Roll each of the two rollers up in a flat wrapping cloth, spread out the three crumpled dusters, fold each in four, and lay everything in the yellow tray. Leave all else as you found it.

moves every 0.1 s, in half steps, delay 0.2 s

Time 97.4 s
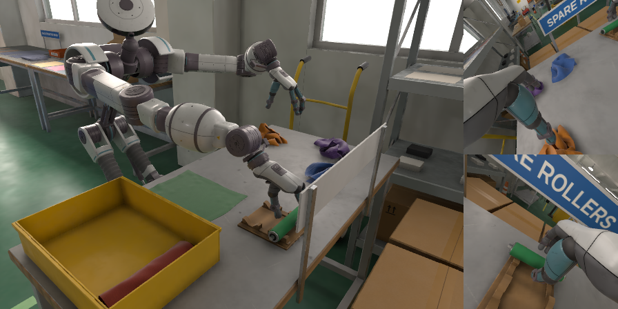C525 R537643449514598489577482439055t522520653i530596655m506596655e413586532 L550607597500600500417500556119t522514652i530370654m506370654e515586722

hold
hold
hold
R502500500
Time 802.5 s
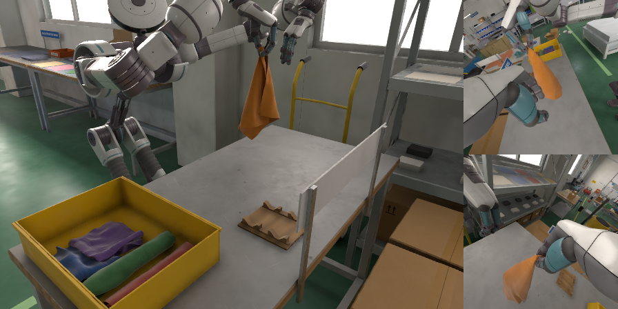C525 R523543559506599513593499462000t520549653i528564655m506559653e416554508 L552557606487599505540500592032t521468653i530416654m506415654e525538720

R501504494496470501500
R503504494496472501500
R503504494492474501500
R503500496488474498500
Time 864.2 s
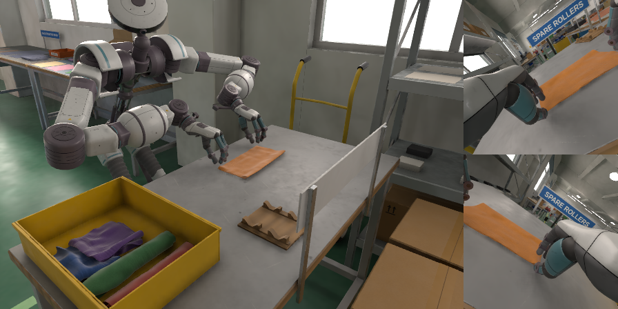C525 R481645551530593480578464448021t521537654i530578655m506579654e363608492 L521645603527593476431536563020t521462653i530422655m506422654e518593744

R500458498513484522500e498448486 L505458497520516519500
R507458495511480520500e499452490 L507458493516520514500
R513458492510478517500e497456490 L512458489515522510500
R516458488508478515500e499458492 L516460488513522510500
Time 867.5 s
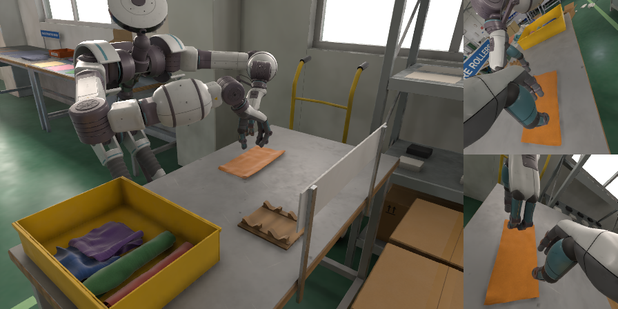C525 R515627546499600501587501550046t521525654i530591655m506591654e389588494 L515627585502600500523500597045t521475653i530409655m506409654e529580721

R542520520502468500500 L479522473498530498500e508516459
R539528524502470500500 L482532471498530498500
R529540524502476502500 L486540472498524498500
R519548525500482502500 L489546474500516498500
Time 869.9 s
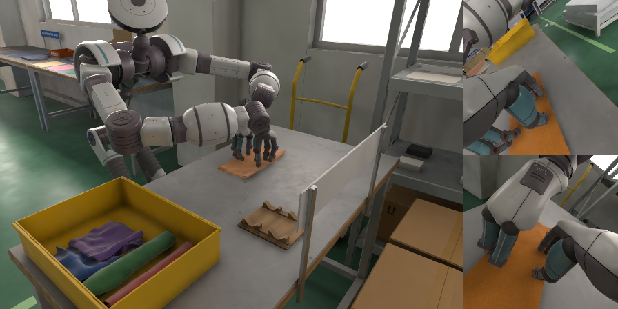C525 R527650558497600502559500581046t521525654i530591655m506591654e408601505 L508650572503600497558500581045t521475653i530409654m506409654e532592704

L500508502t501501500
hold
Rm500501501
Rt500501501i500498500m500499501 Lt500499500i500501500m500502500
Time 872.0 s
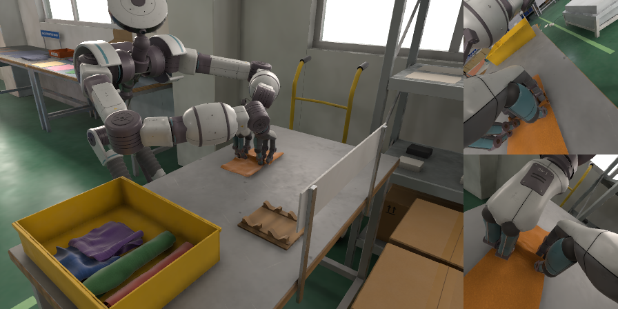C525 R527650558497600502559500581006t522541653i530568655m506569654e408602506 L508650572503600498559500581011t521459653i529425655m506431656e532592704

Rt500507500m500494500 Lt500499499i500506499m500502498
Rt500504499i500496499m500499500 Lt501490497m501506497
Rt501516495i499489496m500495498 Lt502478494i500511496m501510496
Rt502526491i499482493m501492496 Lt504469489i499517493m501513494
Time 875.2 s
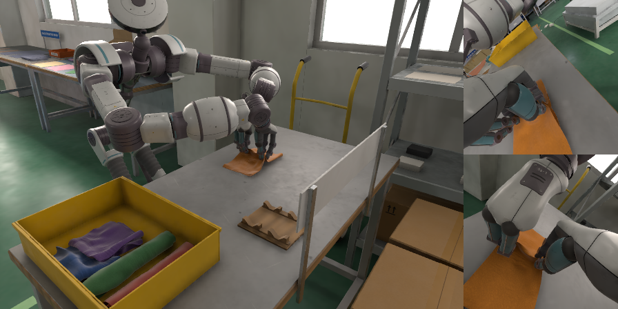C525 R527642558497600502559500581000t522545654i530564655m506563655e408598505 L508642572503600498559500581000t521452652i528433653m506435656e532589704

R500446498 L498448502
R500444498 L498448502
R500444498 L498446500e504472499
R502444498 L498446500
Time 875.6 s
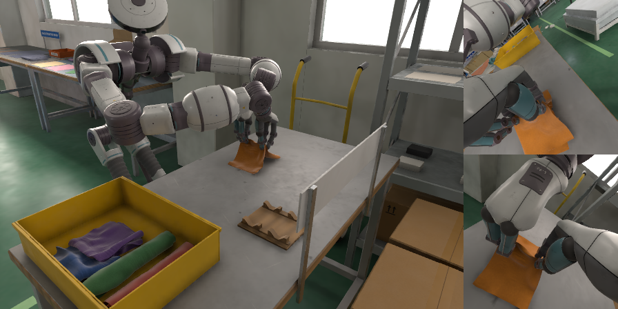C525 R527633558497600502559500581000t522545654i530564655m506563655e409592504 L508632572503600498559500581000t521452652i528433653m506435656e533585704

R500446498 L498448500
R501444496e504466499 L498448500
R499444496e501462496 L496448499500502500500
R497446495500502500500e501468496 L496448499
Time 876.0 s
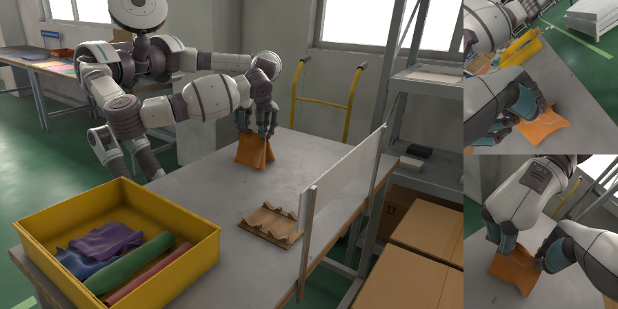C525 R527620558497600502559500581000t522545654i530564655m506563655e410587504 L508620572503600498559500581000t521452652i528433653m506435656e533580703

R496454497 L494454499
R497458495500502500500 L496460499
R499470496 L498472500502502500500
R499478496 L498480500
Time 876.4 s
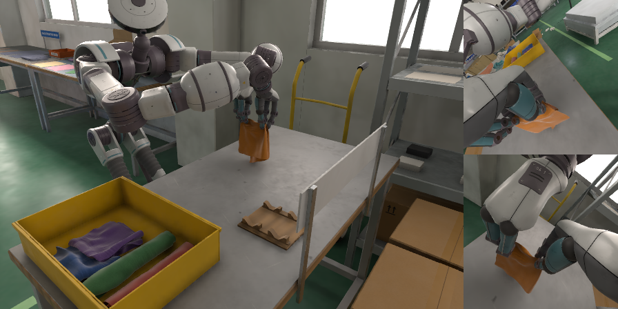C525 R527609557497600502560500580000t522545654i530564655m506563655e411581503 L507609572503600498560500580000t521452652i528433653m506435656e534576701

hold
hold
hold
hold
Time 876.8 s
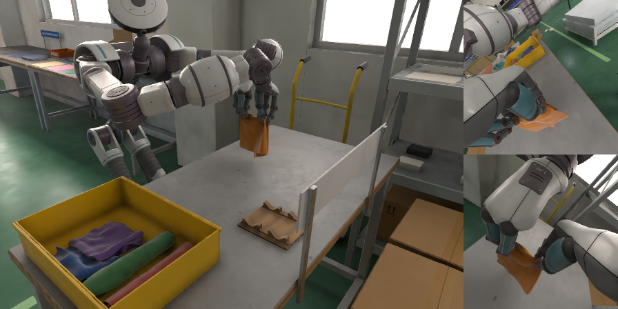C525 R526605557497600502560500580000t522545654i530564655m506563655e411579503 L507605572503600498560499580000t521452652i528433653m506435656e534574700

hold
hold
hold
hold
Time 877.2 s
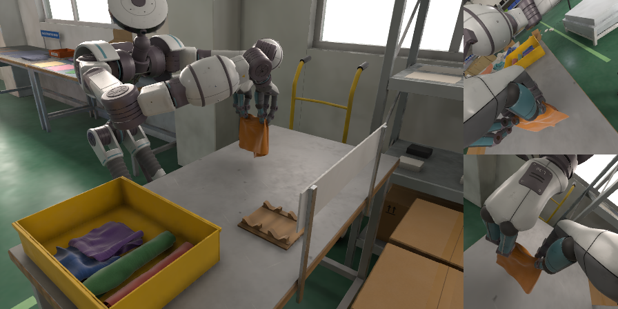C525 R526605557497600502560500580000t522545654i530564655m506563655e411579503 L507605572503600499560499580000t521452652i528433653m506435656e534574700

hold
hold
hold
hold
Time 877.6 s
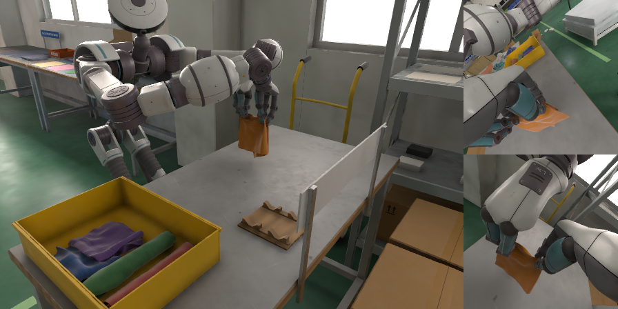C525 R526605557497600502560500580000t522545654i530564655m506563655e411579503 L507605572503600499560499580000t521452652i528433653m506435656e534574700

hold
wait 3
R493490491 L491492495
R482478483 L480480485
R469466474500502500500 L467468475e502480470
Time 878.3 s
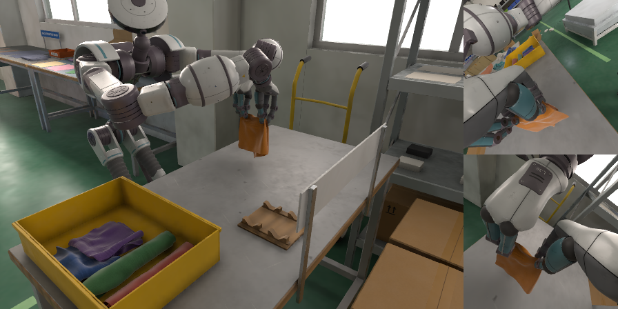C525 R526605557497600502560500580000t522545654i530564655m506563655e411579503 L507605572503600499560499580000t521452652i528433653m506435656e534574700

R459460464 L458460468500502500500e501474460
R453452459 L453454463e501470452
R451448457500502500500 L449452461e501474450
R448454454 L447456458e499476445
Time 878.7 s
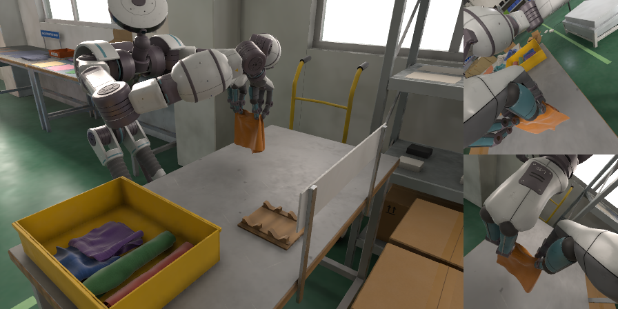C525 R521599552497600502561500579000t522545654i530564655m506563655e405577500 L501599567503600498561499579000t521452652i528433653m506435656e534570694

R446460452 L446460454e496472439
R445466446 L443468448500502500500e495474437
R443474442 L441478443e493480434
R444482440 L441484441e490484428
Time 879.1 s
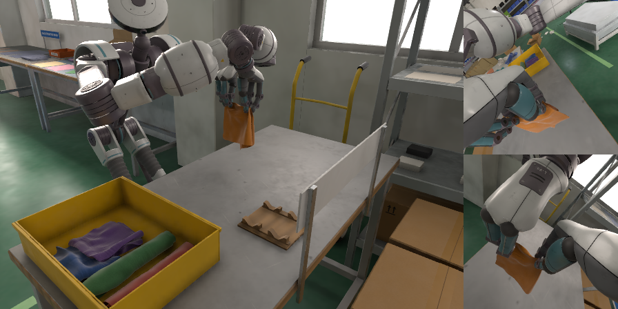C525 R510590543497600502562500579000t522545654i530564655m506563655e396573495 L491590558503600499561499579000t521452652i528433653m506435656e534565682

R443484442 L443484444e487484430
R449486447 L449488449e488482442
R458486456 L457490458
R470490468 L468492469
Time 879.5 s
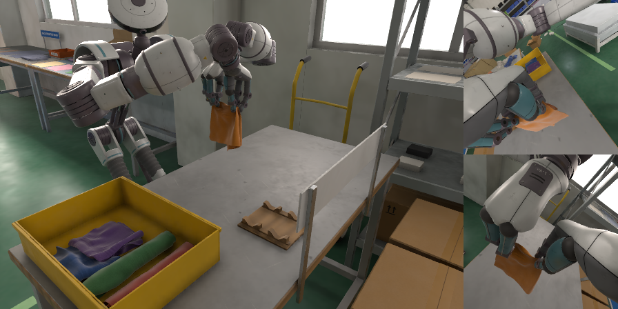C525 R497585530497600502562500579000t522545654i530564655m506563655e384572491 L478585545503600499562499578000t521452652i528433653m506435656e533560668

R481494479 L478496481
R489496488 L489498490
hold
R500500498 L500502500
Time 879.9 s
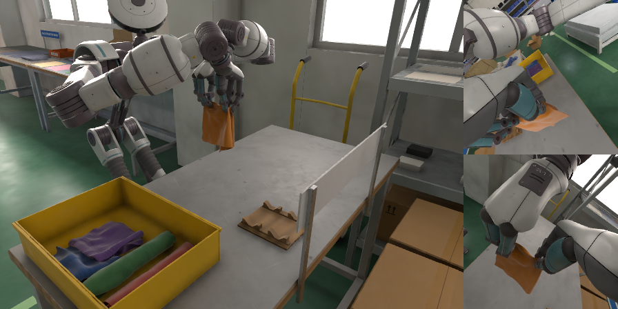C525 R492583524497600502562500579000t522545654i530564655m506563655e378572489 L472583539503600499562499579000t521452652i528433653m506435656e530558659

L500502500
hold
hold
hold
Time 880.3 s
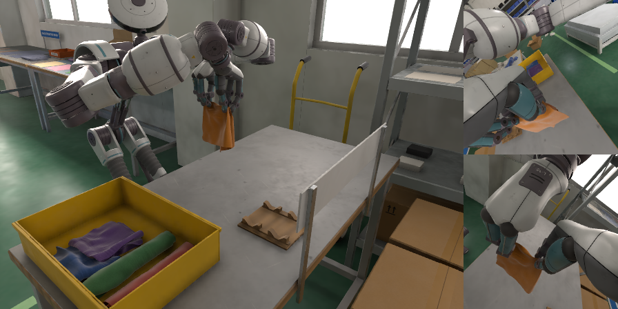C525 R491583524497600502562500579000t522545654i530564655m506563655e378572489 L472583539503600498562499579000t521452652i528433653m506435656e530558659

B500498500
B501494500
B502489500
B503484500
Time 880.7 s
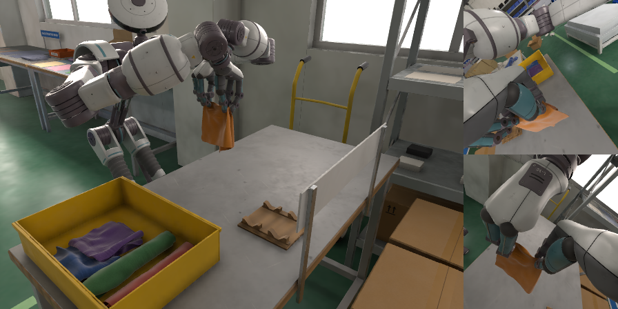C525 R491583523497600502562500579000t522545654i530564655m506563655e377572489 L472583539503600498562500579000t521452652i528433653m506435656e530558658

B504479500
B504474501
B505470501
B506467501
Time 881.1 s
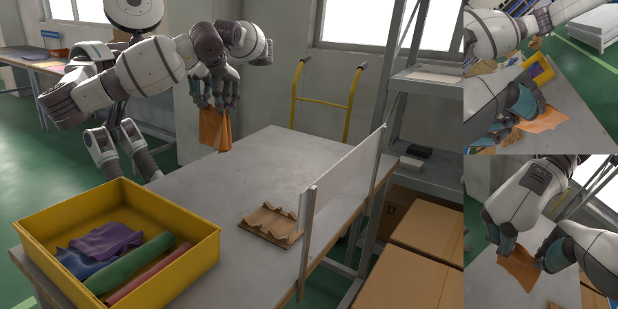C525 R488583517497600502562500579000t522545654i530564655m506563655e375572483 L469583532503600498562500579000t521452652i528433653m506435656e527558653

B506465500
B506463500
B507462500
B507462501
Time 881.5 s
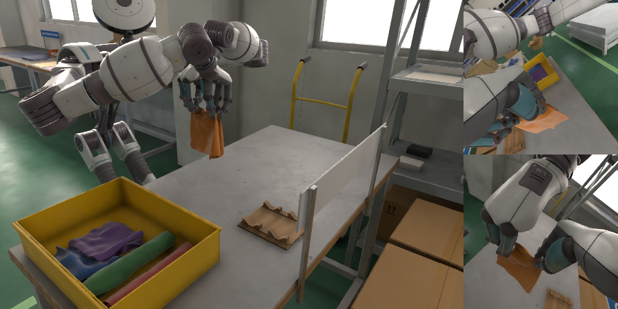C525 R482583507497600502562500579000t522545654i530564655m506563655e368572471 L463583522503600498562500579000t521452652i528433653m506435656e521558642

B507462501
B506463501
B506465500
B506467500
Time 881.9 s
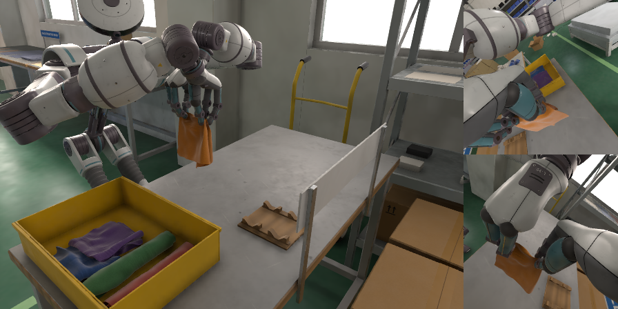C525 R474583491497600502562500579000t522545654i530564655m506563655e361572457 L454583506503600498562499579000t521452652i528433653m506435656e513558628

B505470500
B505473501
B504478501
B503482501
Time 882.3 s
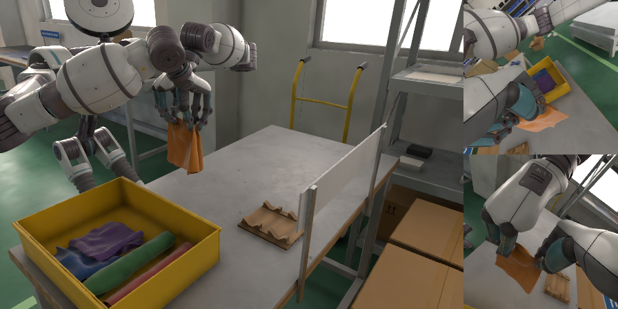C525 R467584479497600502561500579000t522545654i530564655m506563655e354572445 L448584494503600499562499579000t521452652i528433653m506435656e506558615

B502487500
B501492500
hold
hold
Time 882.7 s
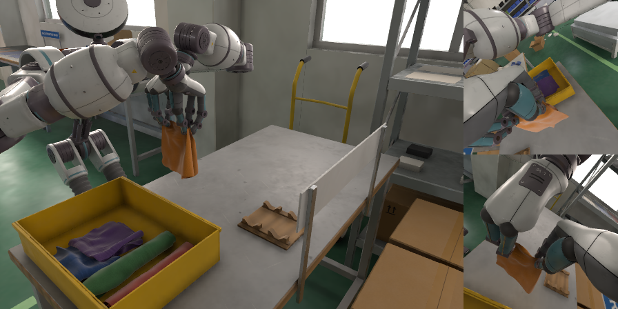C525 R464584473497600502561500579000t522545654i530564655m506563655e350572438 L444583488503600499561499579000t521452652i528433653m506435656e502558608

hold
hold
hold
hold
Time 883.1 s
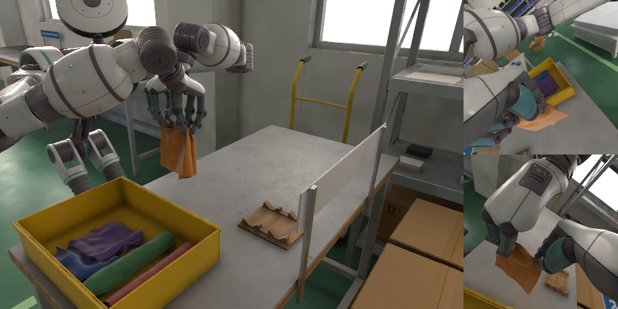C525 R464583473497600502561500579000t522545654i530564655m506563655e350572437 L445583488503600498561500579000t521452652i528433653m506435656e502558608

hold
hold
R500500500 L500500500
R500500500 L500500500
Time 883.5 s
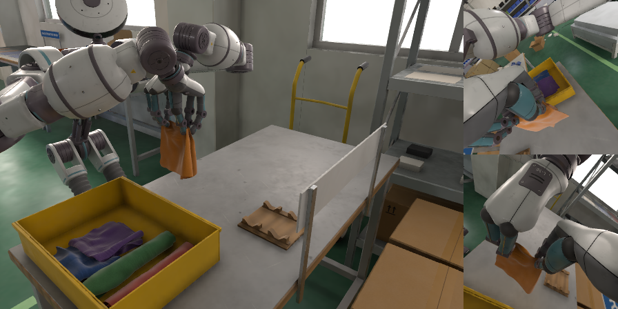C525 R464583473497600502561500579000t522545654i530564655m506563655e350572437 L444583488503600498561499579000t521452652i528433653m506435656e502558608

hold
hold
hold
hold
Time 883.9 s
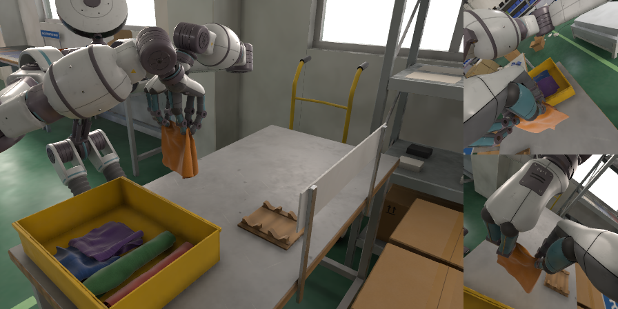C525 R464584473497600502561500579000t522545654i530564655m506563655e350572437 L444583488503600498561499579000t521452652i528433653m506435656e502558608

hold
hold
hold
hold
